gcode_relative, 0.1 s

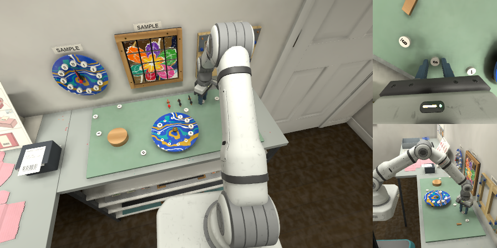R 679 -27 31, 0 -1 -100, -77 64 0, 34. Base. Head -7 53. Camera -3 141 748, 59 -7 -80, -12 -99 0

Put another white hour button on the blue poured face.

G4 P0
